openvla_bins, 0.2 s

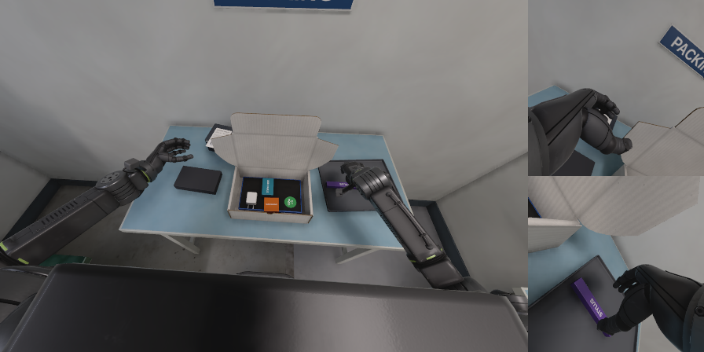R 308 12 687, 27 43 86, -10 -88 47, 57, tips 13 4 105, 18 73 106, 4 74 106, -10 74 102, -23 76 91. L -236 -81 575, 90 -16 40, 36 79 -50, 44, tips 12 -12 105, 18 -68 105, 3 -68 105, -10 -69 102, -24 -70 92. Base. Head 4 58. Camera 680, 0 -53 -85

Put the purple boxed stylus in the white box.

131 132 140 126 135 139 180 128 128 128 128 128 128 128 128 128 128 128 128 128 128 128 128 128 128 128 128 128 138 128 128 128 128 128 128 128 128 128 128 128 128 128 128 128 128 128 128 128 128
